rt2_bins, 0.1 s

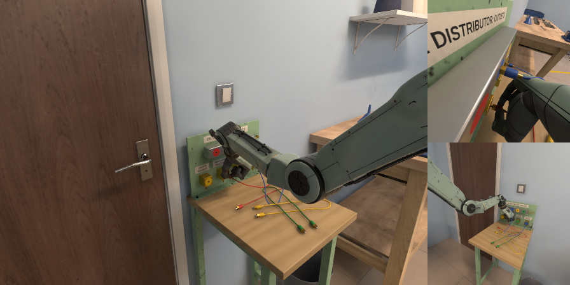R 659 434 64, 9 40 -91, 71 -67 -22, 0, tips 21 45 128, 24 71 131, 8 54 76, -13 51 68. Base. Camera -248 295 546, 92 20 -33, 20 -98 -4

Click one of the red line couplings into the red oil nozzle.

0 129 131 128 128 128 128 255 128 128 128 128 128 128 128 128 128 128 128 128 128 128 128
